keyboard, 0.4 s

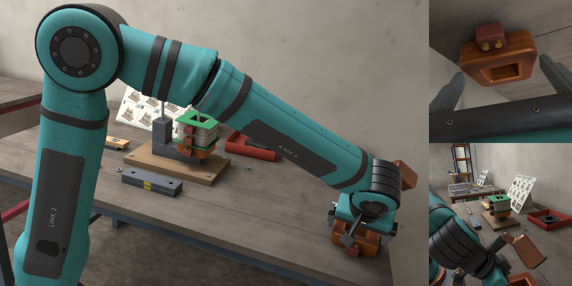R 380 474 646, 26 82 50, -89 0 46, 110. Camera 520, 3 39 92, 100 -8 0

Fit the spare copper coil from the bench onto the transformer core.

> d7 f17 w13
